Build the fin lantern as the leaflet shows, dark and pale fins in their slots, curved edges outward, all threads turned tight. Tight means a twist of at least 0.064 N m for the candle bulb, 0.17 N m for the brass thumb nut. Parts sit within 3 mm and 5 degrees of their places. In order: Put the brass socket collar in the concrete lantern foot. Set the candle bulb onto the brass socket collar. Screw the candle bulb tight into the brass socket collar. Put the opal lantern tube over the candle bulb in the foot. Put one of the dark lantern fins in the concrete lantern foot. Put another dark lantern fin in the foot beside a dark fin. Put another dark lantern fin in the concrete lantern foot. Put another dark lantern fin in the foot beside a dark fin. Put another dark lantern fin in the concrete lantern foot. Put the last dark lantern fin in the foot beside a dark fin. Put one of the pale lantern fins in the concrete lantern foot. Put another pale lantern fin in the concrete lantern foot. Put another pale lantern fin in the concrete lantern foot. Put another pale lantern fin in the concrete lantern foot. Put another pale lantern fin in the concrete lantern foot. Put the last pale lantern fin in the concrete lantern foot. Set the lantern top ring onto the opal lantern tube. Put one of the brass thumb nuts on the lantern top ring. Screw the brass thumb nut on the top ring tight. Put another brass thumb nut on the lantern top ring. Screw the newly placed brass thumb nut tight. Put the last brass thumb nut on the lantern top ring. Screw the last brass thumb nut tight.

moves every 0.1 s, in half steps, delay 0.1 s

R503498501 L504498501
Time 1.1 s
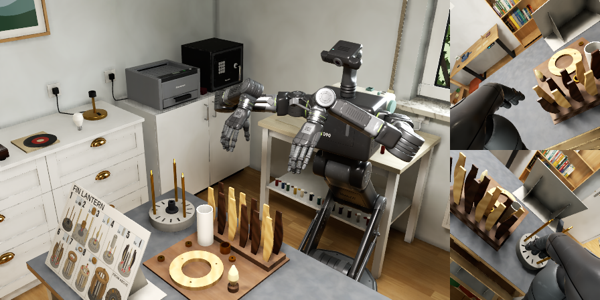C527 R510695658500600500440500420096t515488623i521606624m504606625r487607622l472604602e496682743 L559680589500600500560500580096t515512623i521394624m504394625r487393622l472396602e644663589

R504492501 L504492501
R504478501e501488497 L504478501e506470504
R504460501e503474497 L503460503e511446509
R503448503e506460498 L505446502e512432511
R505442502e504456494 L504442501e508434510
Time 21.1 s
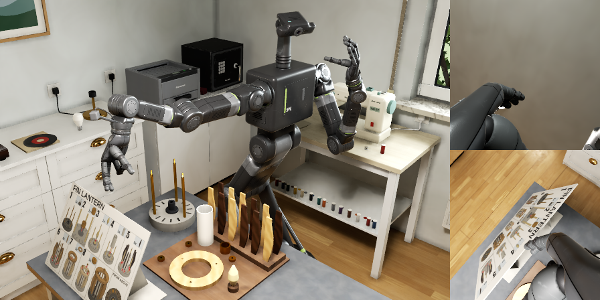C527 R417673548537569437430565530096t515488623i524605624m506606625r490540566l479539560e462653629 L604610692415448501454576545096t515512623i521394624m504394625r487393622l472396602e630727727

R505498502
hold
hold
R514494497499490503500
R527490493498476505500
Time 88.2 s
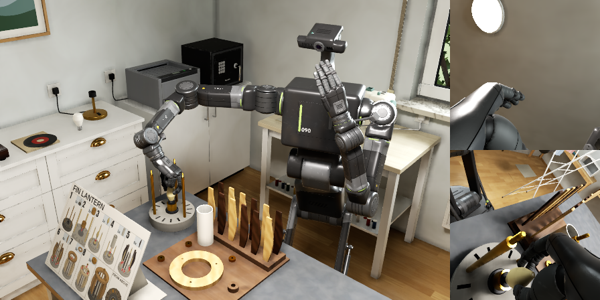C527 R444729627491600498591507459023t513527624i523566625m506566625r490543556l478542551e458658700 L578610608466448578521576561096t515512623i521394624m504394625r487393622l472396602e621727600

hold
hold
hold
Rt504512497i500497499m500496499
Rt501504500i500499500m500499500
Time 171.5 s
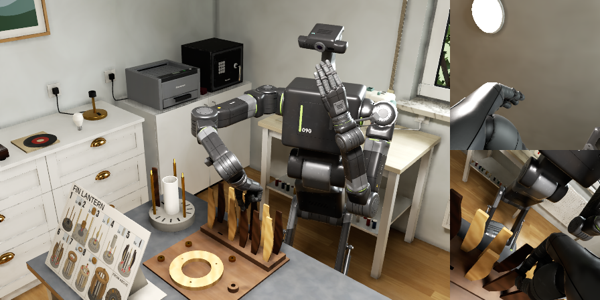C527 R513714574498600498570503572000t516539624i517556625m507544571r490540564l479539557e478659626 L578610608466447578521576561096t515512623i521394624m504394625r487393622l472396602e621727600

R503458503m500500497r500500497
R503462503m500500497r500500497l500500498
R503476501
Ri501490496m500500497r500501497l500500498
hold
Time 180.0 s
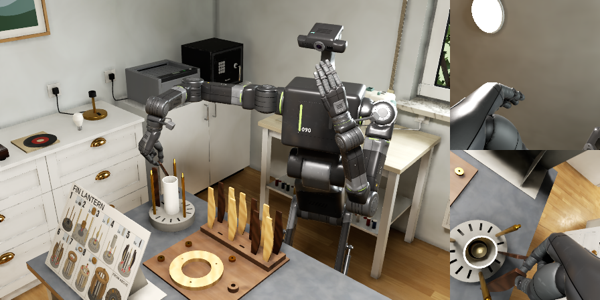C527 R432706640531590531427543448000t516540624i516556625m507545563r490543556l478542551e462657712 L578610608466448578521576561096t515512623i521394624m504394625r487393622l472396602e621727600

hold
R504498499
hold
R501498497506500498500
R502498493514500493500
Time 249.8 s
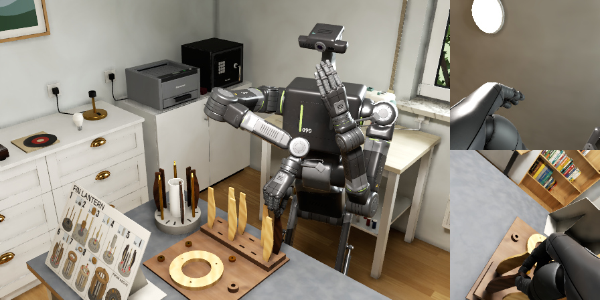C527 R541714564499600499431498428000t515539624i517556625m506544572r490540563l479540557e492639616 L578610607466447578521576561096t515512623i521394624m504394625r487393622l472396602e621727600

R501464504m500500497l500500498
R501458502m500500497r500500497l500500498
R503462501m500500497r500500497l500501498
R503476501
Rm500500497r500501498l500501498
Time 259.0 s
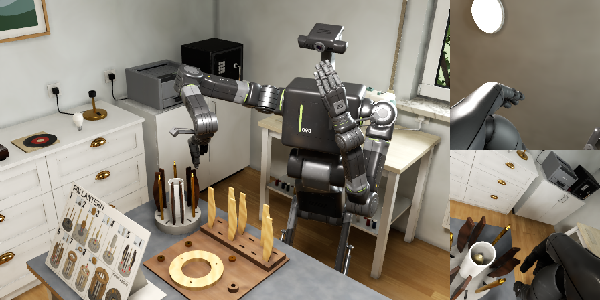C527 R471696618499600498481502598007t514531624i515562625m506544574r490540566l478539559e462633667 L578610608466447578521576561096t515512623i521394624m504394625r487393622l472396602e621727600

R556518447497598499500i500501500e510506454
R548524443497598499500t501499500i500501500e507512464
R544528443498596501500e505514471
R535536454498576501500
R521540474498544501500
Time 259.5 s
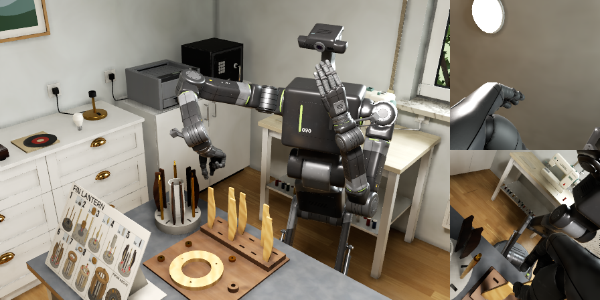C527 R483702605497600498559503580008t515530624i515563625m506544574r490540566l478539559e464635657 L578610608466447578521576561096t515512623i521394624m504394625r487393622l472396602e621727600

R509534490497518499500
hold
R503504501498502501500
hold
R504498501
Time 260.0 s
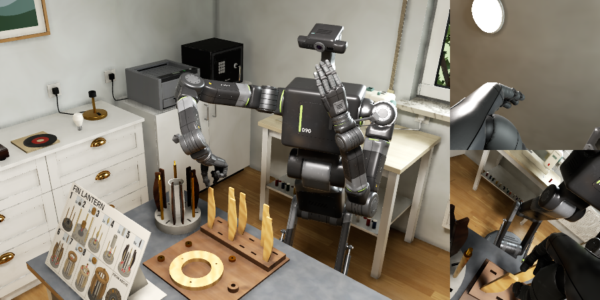C527 R484708603497600498570504572008t515530624i515563625m506544574r490540566l478539559e464638655 L578610608466448578521576561096t515512623i521394624m504394625r487393622l472396602e621727600

R502500499
R499512496503500497500
R496524493504498494500
R496528493504498494500
R499526496
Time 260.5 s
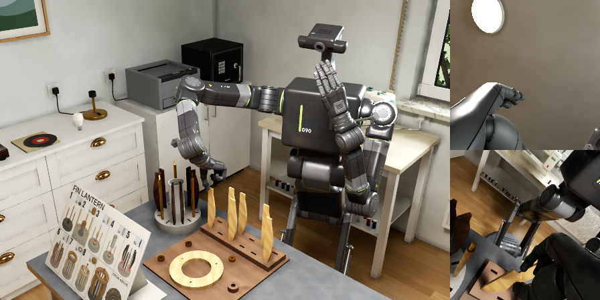C527 R483711602499600500569501572008t515530624i515563625m506544574r490540566l478539559e464639653 L578610608466448578521576561096t515512623i521394624m504394625r487393622l472396602e621727600

R502516499
hold
hold
Rt500503500i500498500
Rt500505500i500496500
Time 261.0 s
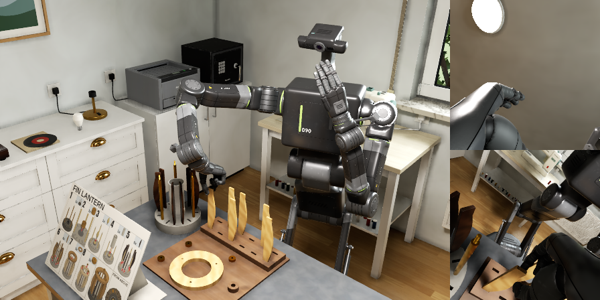C527 R483714601500600500569500572008t515530624i515563625m506544574r490540566l478539559e464641651 L578610608466448578521576561096t515512623i521394624m504394625r487393622l472396602e621727600

Ri500496500
Rt500505500i501495500
Rt500504500i501495500
Rt500504500i501495500
Rt499504500i500495500
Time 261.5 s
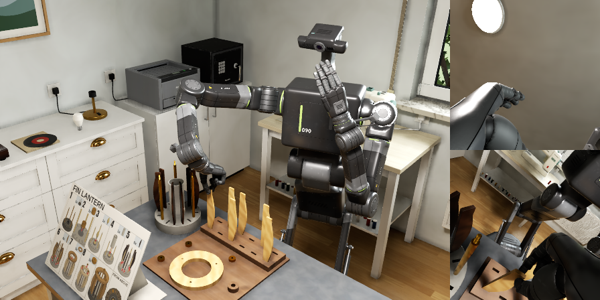C527 R483714601500600500569500572000t515537624i516557626m506544574r490540566l478539559e464641652 L578610608466448578521576561096t515512623i521394624m504394625r487393622l472396602e621727600

Rt500501499i500499499
Rt500505498i500495498m500500499r500500499
Rt501509496i502491496m500500497r500500497l501500497
R503494501t501510497
R503480501m500500497r500500497
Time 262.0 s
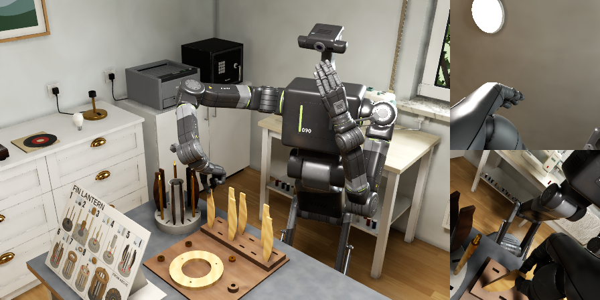C527 R483714601500600500569500572000t515538624i516555625m506544572r490540564l479539558e464641652 L578610608466448578521576561096t515512623i521394624m504394625r487393622l472396602e621727600

R503464501i501491497m500500497r500500497l501501498
R503458501m500500497l501501498
R503462503m500500497r500500497l501501498
R504476501m500500497r500500497l500500498
hold
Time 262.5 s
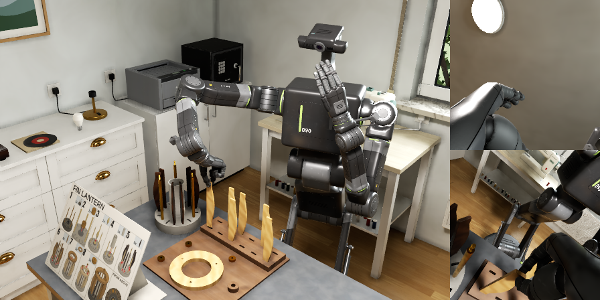C527 R483706601500600500569500572000t515538624i516555625m506544568r491540560l479540554e464639653 L578610608466448578521576561096t515512623i521394624m504394625r487393622l472396602e621727600

Rm500500497r500501497l500500498
R503498501
hold
Rm500501498r499501499l500501499e505486496
Re511470494
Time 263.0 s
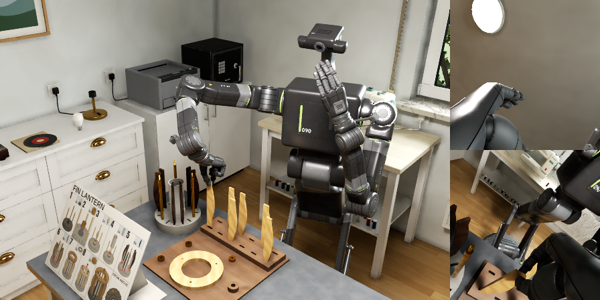C527 R483706601500600500569500572000t515538624i516555625m507544564r490541557l479540552e464638653 L578610608466448578521576561096t515512623i521394624m504394625r487393622l472396602e621727600

Re517460488
Rm500500499r500502499l500501499e519460487
Re523458486
Re525458485
Re521466487
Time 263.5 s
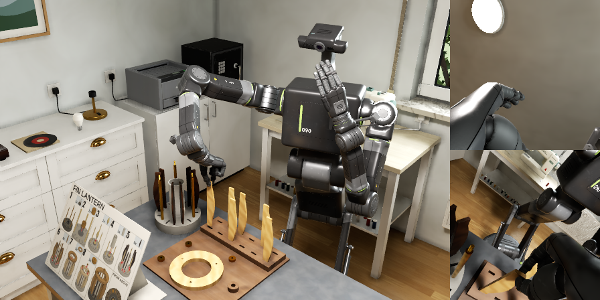C527 R483706601500600500569500572000t515538624i516555625m507545563r490543556l478542551e468629650 L578610608466447578521576561096t515512623i521394624m504394625r487393622l472396602e621727600

hold
hold
hold
R481486481501502502500e498514494
R457474460501508502500e494534487
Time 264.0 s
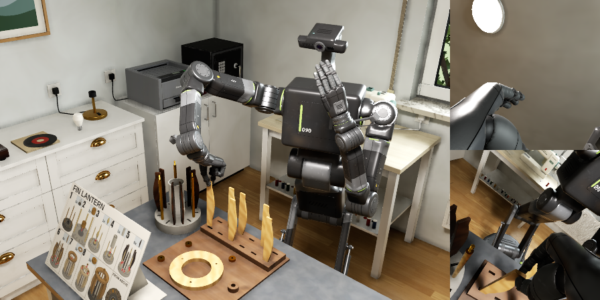C527 R482705600500600500569500572000t515538624i516555625m507545563r490543556l478542551e471626648 L578610608466448578521576561096t515512623i521394624m504394625r487393622l472396602e621727600

R427470453500536500500e481556494
R408474460500566500500e472568510
R393480473500588500500e471564521
R391484485500600500500e475550526
R390488500500608500500e476534540
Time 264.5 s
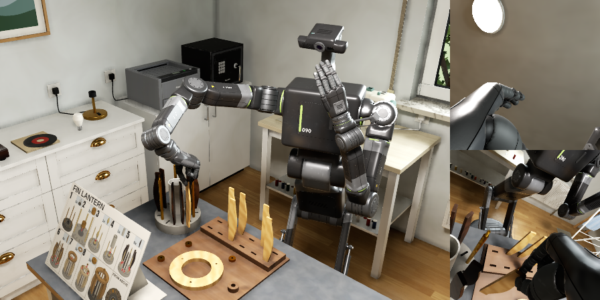C527 R458700591501600501597499522000t515538624i516555625m507545563r490543556l478542551e465641649 L578610608466448578521576561096t515512623i521394624m504394625r487393622l472396602e621727600

R396490512500606500500e475524555
R414496532498596501500
R437500549498580501500
R479504562498548501500e476514614
R513506563498520501500
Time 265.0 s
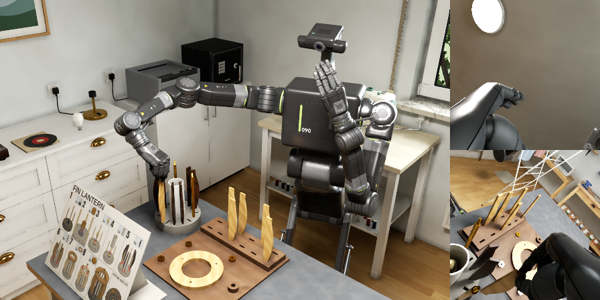C527 R439700598502600500588499453000t515538624i516555625m507545563r490543556l478542551e459644665 L578610608466448578521576561096t515512623i521394624m504394625r487393622l472396602e621727600

R523516543
R515524520
R508520506
hold
hold
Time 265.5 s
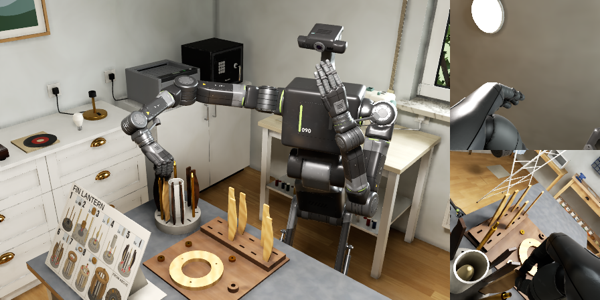C527 R442704605501600499586498449000t515538624i516555625m507545563r490543556l478542551e457647680 L578610608466448578521576561096t515512623i521394624m504394625r487393622l472396602e621727600

hold
hold
R505500502
R504504501
R504508501
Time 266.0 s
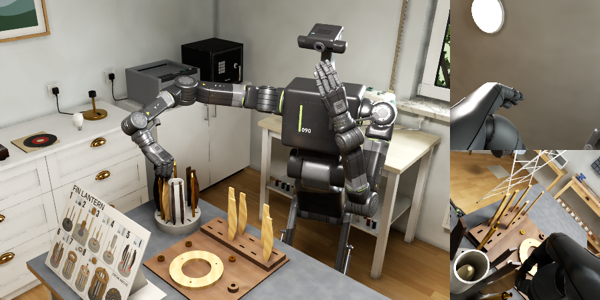C527 R442705606502600499586498449000t515538624i516555625m507545563r490543556l478542551e457647680 L578610608466448578521576561096t515512623i521394624m504394625r487393622l472396602e621727600

R504508501
R503506501
R503506501
hold
hold
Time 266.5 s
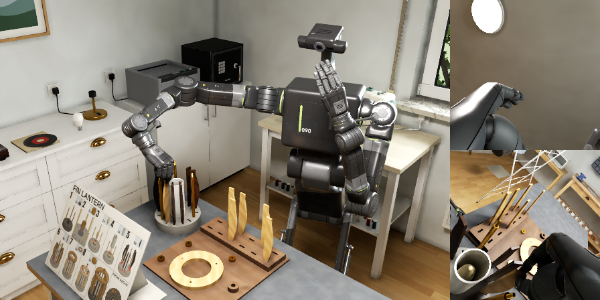C527 R442707605502600499586498449000t515538624i516555625m507545563r490543556l478542551e457648680 L578610608466448578521576561096t515512623i521394624m504394625r487393622l472396602e621727600

hold
hold
R503492501
R503486501t503509497
hold
hold
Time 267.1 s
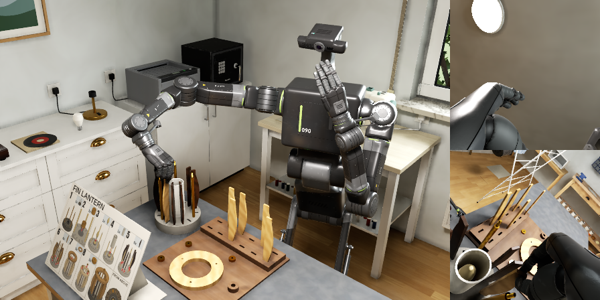C527 R442706606502600499586498449000t515538624i516554625m507545563r490543556l478542551e457648680 L578610608466448578521576561096t515512623i521394624m504394625r487393622l472396602e621727600

hold
R503500497
R503504497
R503506497
R502504499
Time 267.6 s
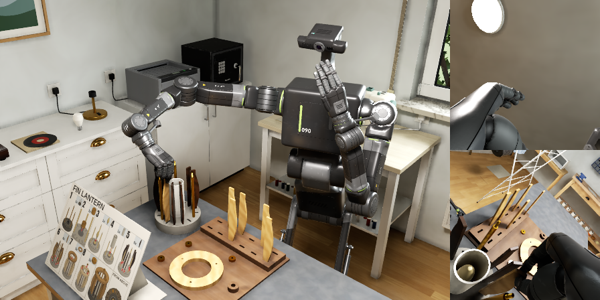C527 R442706605502600499586498449000t516538624i516554625m507545563r490543556l478542551e457648680 L578610608466448578521576561096t515512623i521394624m504394625r487393622l472396602e621727600

R502504499
R503504501
R503504501
hold
R501504502t501508498
hold
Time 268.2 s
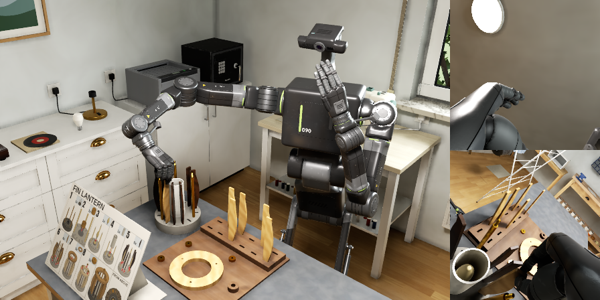C527 R442707605502600499586498449000t516538624i516555625m507545563r490543556l478542551e457648679 L578610608466448578521576561096t515512623i521394624m504394625r487393622l472396602e621727600

hold
R503496501
R503490501
R503490501
hold
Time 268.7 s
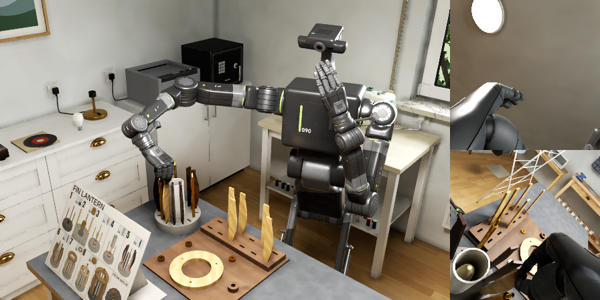C527 R442707605502600499586498449000t516538624i516554625m507545563r490543556l478542551e457648679 L578610608466448578521576561096t515512623i521394624m504394625r487393622l472396602e621727600

hold
hold
R504500501
R504504499
R504508499
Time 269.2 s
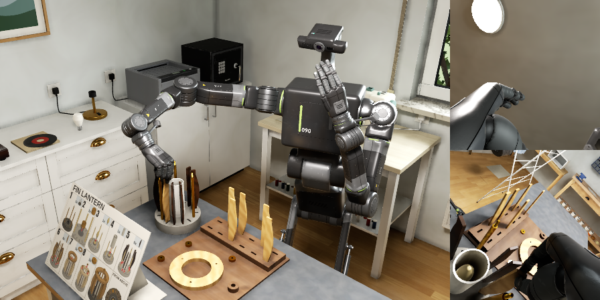C527 R442707605502600499586498449000t516538624i516554625m507545563r490543556l478542551e457648679 L578610608466448578521576561096t515512623i521394624m504394625r487393622l472396602e621727600

R502506499
hold
R503500501
hold
hold
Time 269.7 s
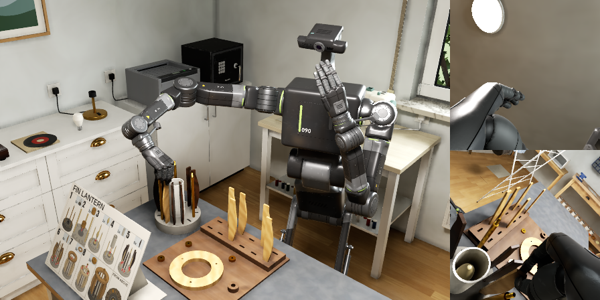C527 R442708605502600499586498449000t516538624i516554625m507545563r490543556l478542551e457649679 L578610608466448578521576561096t515512623i521394624m504394625r487393622l472396602e621727600

hold
R500502500
R498508501
R498512501
R501512502
hold
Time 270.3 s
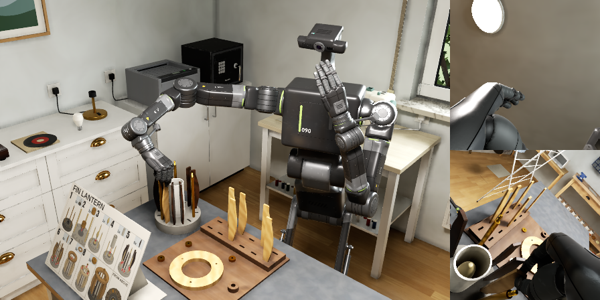C527 R442710605502600499586498449000t516538624i516554625m507545563r490543556l478542551e457649678 L578610608466448578521576561096t515512623i521394624m504394625r487393622l472396602e621727600

hold
hold
Rt501505499i501496499
Rt500501500i500499500
Rt500499500i500501500
Rt500498500i500501500
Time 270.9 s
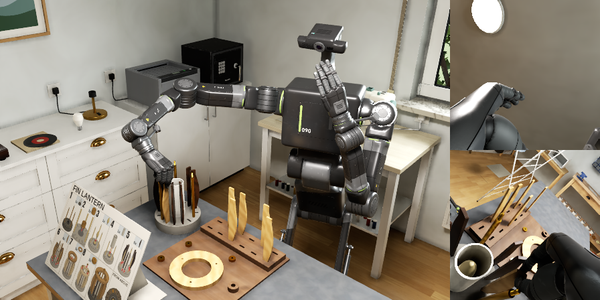C527 R442711605502600499586498449000t515538625i516555626m507545563r490543556l478542551e457650678 L578610608466448578521576561096t515512623i521394624m504394625r487393622l472396602e621727600

Rt500498500i500502500
Rt500497500i499503500
Rt500497500i499504500
Rm500499504r500498504l500499503
Rm500499505
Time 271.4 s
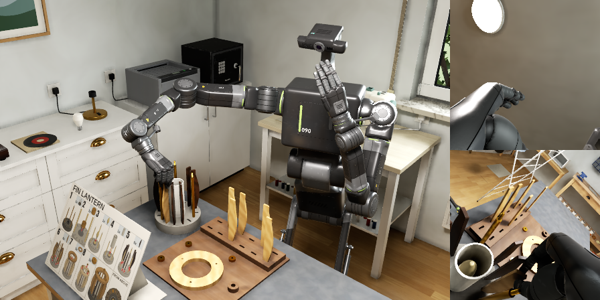C527 R442711605502600499586498449003t515534625i516559625m507545563r490543556l478542551e457650678 L578610608466448578521576561096t515512623i521394624m504394625r487393622l472396602e621727600

Rr500499504l500499503
Rr500500502
Rm500500501
Rl501499501
R503498501
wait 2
R503472501
